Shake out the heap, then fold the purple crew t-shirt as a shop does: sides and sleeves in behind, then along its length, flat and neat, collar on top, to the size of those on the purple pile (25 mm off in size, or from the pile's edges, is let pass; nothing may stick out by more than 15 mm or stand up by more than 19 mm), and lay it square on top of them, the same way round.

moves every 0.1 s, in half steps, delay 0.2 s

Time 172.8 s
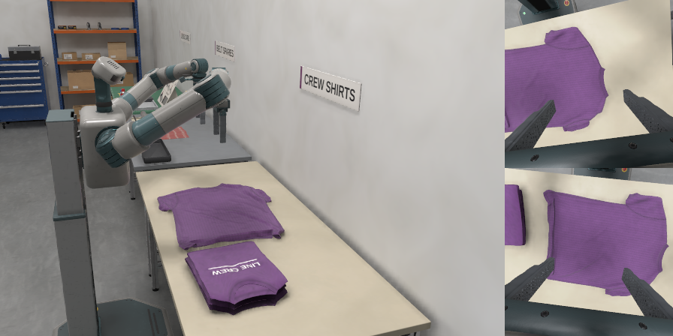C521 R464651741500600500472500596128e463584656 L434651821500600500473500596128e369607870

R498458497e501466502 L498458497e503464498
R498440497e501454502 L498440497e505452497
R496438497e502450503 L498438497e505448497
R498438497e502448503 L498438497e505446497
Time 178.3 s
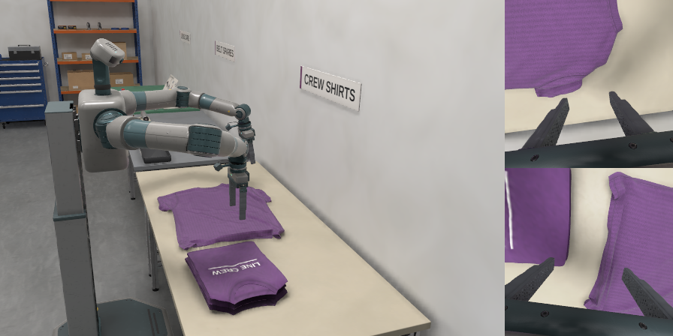C521 R486710679500600500467500595128e462613603 L498707834517598506467500595076e405627854

R497518511500532500500 L508510493502500499497
R497520511499540498500e512508518 L510512492
R496524514500544500500e513508520 L512512493
R495524512502546499500 L512514493499498498500
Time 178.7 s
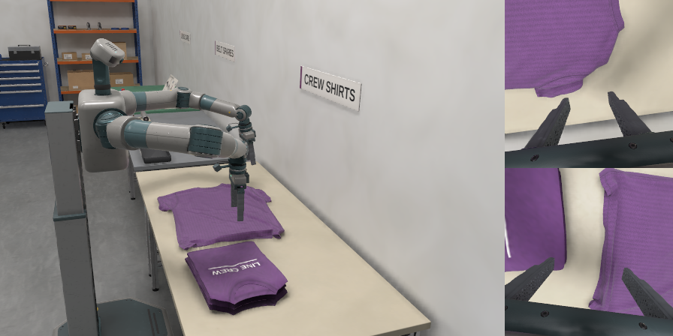C521 R486712680500600500480500598128e463614604 L499709833517598506467500595072e406628853

R496524514502546499500 L512514493499498498496
R496524514500546500500 L513514490
R496524514500548500500 L513514490501500497500
R494526515500548500500 L511516491
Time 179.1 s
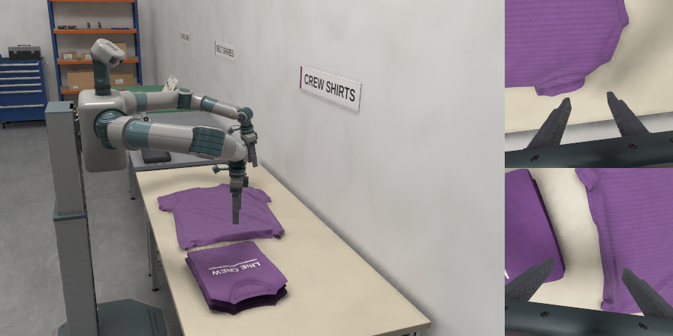C521 R486717682500600500506500600128e464616606 L501711832517598506467500594068e408629851

R496526514500548500500 L511516491502500499496
R494526515500546500500 L511516491
R496524514500546500500 L513514490
R496524514501546497500e511516519 L512514493499500498500
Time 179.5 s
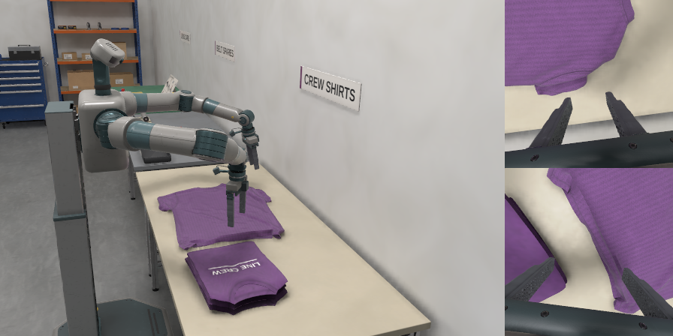C521 R486721685500600500533500594128e466619609 L503714831518598507467500594064e410631849

R495524512501546497500e510514517 L512514493501500497495
R495524512501546497500e510514517 L512514493
R496524514500546500500e512514521 L511514491
R496526514500548500500 L511516491
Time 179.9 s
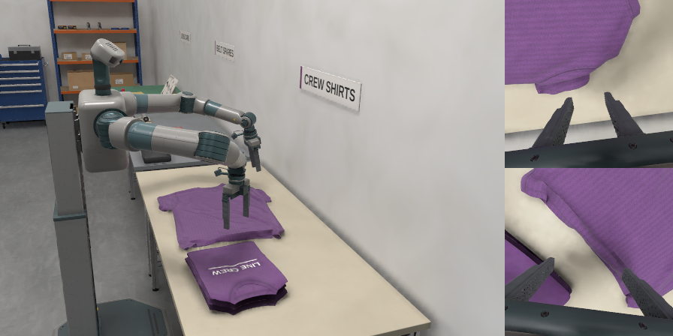C521 R485725687500600500556500583128e468621611 L506717829518598507467500594059e412633846

R496526514500548500500 L512516493499500498496
R494526515500548500500 L511516491
R496524514500546500500 L512514493
R493524513500546500500 L511512491
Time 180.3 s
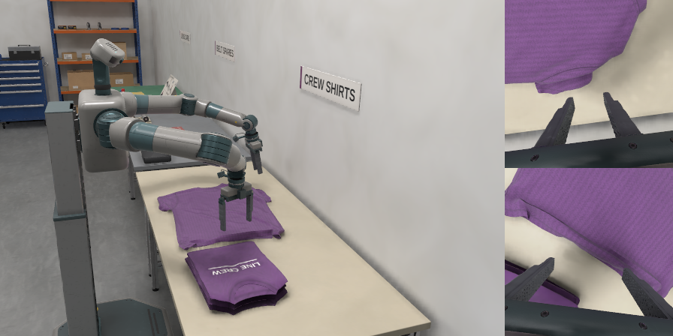C521 R485730689500600500576500565128e469624614 L508720828519598507467500594055e414635844

R496524514502546499500 L513514490502500499496
R495530512502544499500 L513520490
R497536511502540499500 L514528488
R497544506500528500500 L515540489
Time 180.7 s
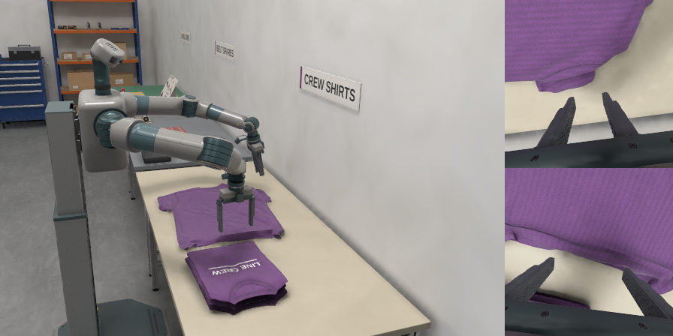C521 R485734691500600500591500542128e470628616 L511722827519598507467500594051e416636841

R497550504 L517550489
R497548504e506524519 L515550489
R497540502 L510542490
R498524501 L505524493501500497500
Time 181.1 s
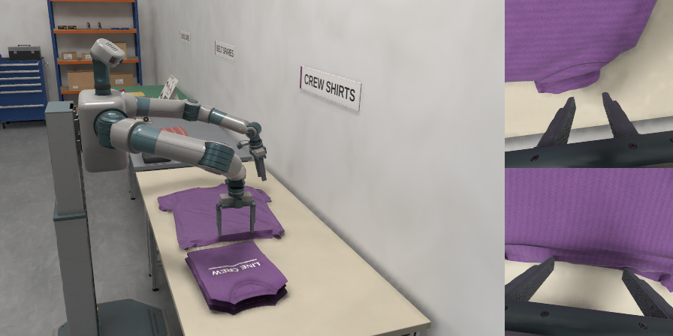C521 R485742692500600500596500528128e471633618 L514729825519598507467500594051e419640836

R497512499
hold
hold
hold
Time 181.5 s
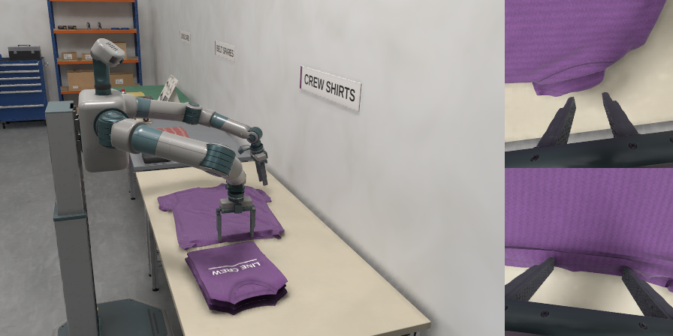C521 R485746692500600500596500528128e471635620 L515734824520598507467500594051e420644833

L498500501
hold
hold
hold
hold
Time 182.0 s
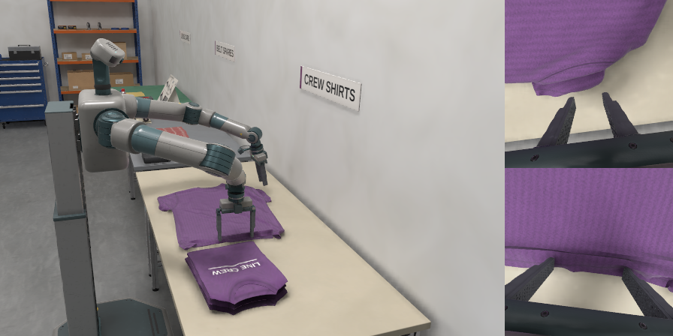C521 R484746692500600500596500528128e471635620 L515734824520598507467500594051e420644833

R498500501
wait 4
R498500501
hold
hold
R497500499
hold
hold
R499500498
R502500495
R501500490
R502500487
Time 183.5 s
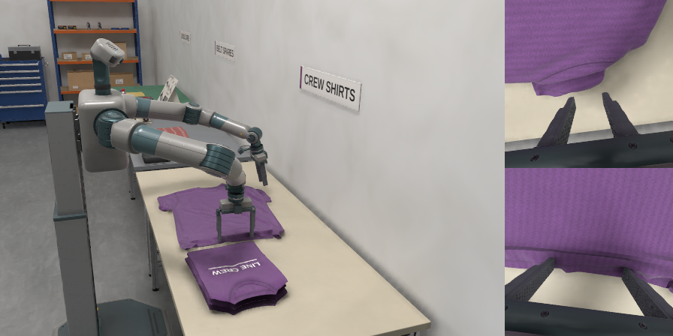C521 R484747692500600500596500528128e471635620 L515734824520598507467500594051e420644833

R501500486
R501500486
R501500486
R501502486
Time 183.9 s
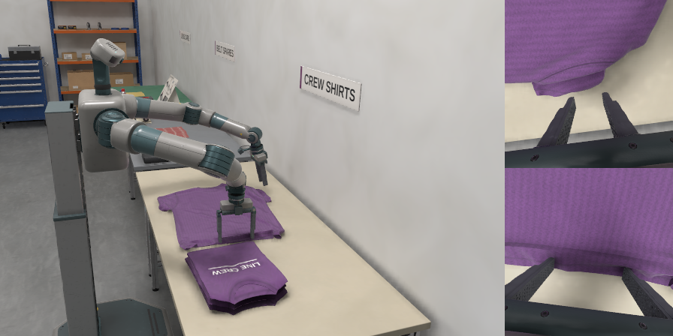C521 R485747690500600500596500528128e470635619 L515734824520598507467500594051e420644833

R503502485
R503502485
R503502485
R501502486
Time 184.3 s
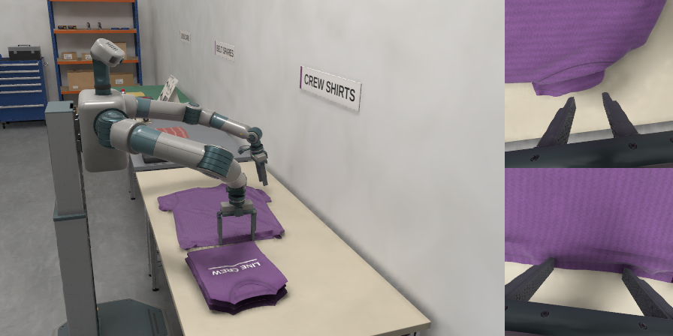C521 R486748688500600500596500528128e470636617 L515734824520598507467500594051e420644833

R501502486
R501502486
R500502488
hold
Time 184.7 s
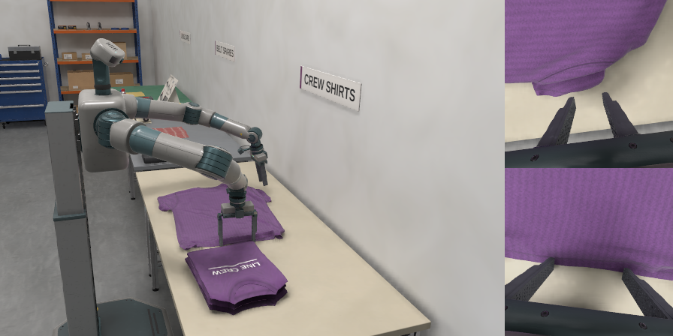C521 R486748685500600500596500528128e469636615 L515734824520598507467500594051e420644833

hold
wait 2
R497486499
R500474500500500500497
R504458503500496500500
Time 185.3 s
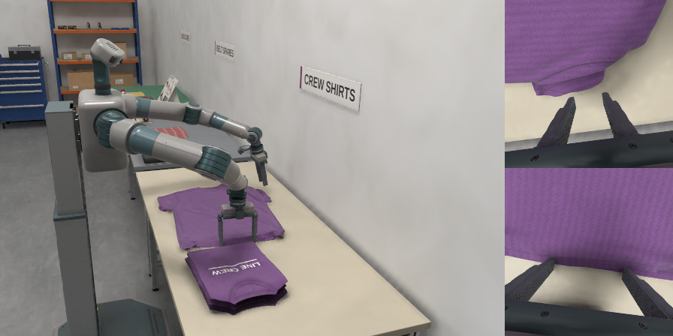C521 R487749684500600500596500528128e468636614 L515734824520598507467500594051e420644833

R510450506499490498490
R523454512499478498493
R535462517498466497495
R547470522498458497500
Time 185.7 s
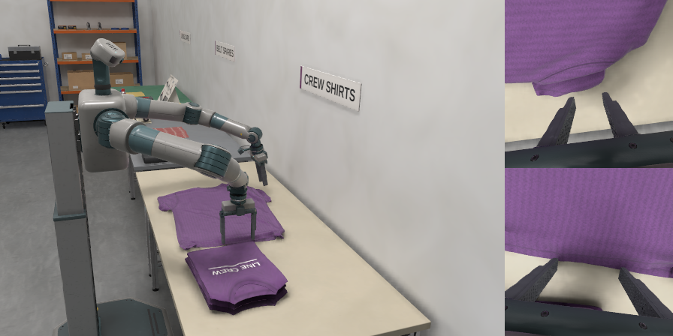C521 R488744684500600500595499530115e468633613 L515734824520598507467500594051e420644833

R552474524496454497489
R553474525496454497500
R553474525496454497492e521480546
R552474524498454497500e517484539
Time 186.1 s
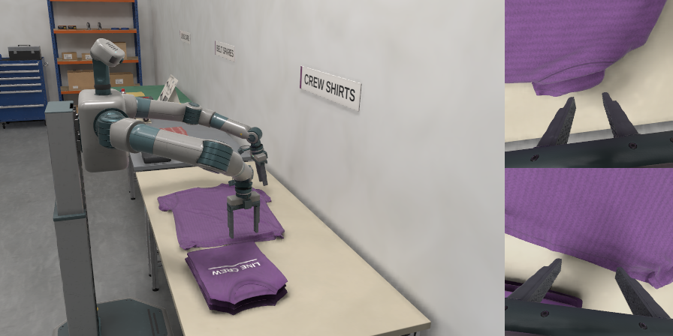C521 R494738687502600500587499549102e470630616 L515734824520598507467500594051e420644833

R552476524498452497492e517488543
R555476524498452497500
R553476525498452497492
R553478525498454497500
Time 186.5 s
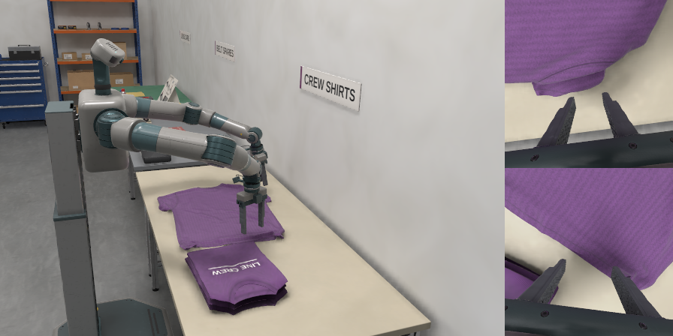C521 R503735691503600499571499570086e472627622 L515734824520598507467500594051e420644833

R553476525498454497492
R553474525498454497500
R553474525498454497492
R553474525497454495500 L496496500
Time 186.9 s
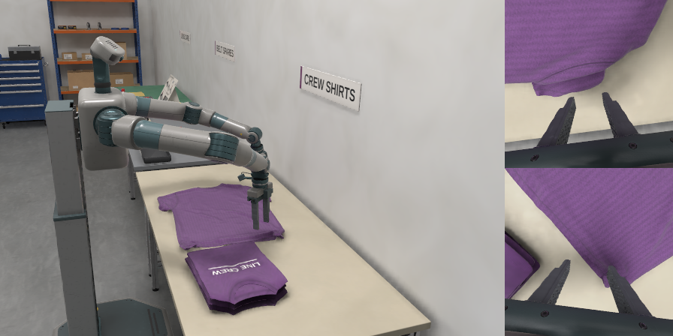C521 R512731695505600499550499586070e474626627 L515734824520598507467500594051e420643832

R552474524497454495493
R551476522498456497500
R547478522498458497496
R539482517498464497500
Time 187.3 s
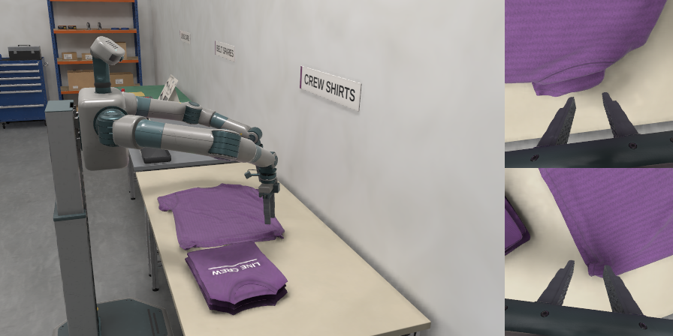C521 R521728699507600499526499597055e476625633 L515734824520598507467500594051e420643833

R529486516498472497500
R518490508499484498500
hold
R501496502
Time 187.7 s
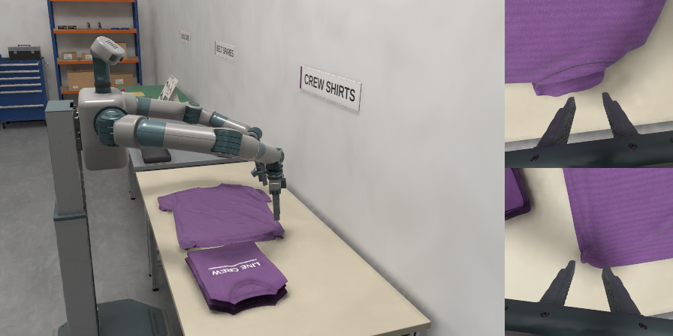C521 R529725702508600500505500600051e477625637 L515734824520598507467500594051e420643833

hold
hold
R496500500500506500497
R493504499500514500494 L497498499
R490508499501524502500 L497500499
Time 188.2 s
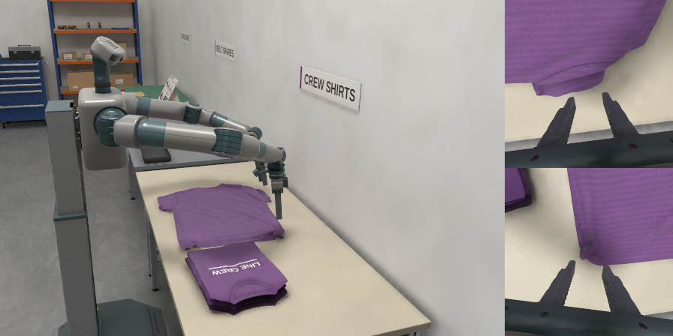C521 R530724702509600500502500600051e477625638 L515734824520598507467500594051e420643833

R489512497501534502494 L497500499500500500497
R486514496503540501500 L497500499
R485514494503546501495 L497500499
R484516495504548503500 L496500497
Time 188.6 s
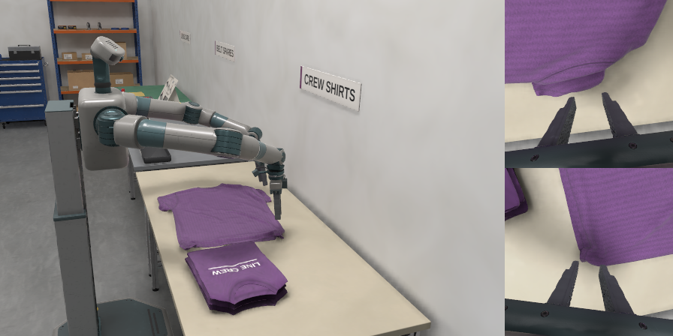C521 R529726702508600499512500599039e477626638 L515734824520598507467500594048e420643832

R484516495502548503495 L496502497
R484518495502548503500
R484516495502548503494 L497502499500500500497
R485516497502548503500
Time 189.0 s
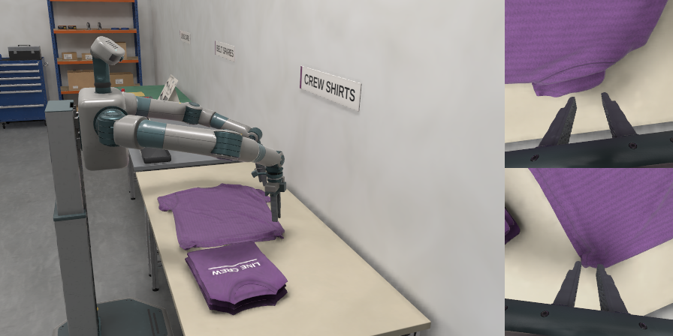C521 R527728701506600499538499593029e477627638 L515734823520598507467500594048e421643832

R485516497504548503495 L497500499500500500497
R485516497502548503500 L497500499
R484518495502548503495
R484516495502548503500e500512504 L496502497
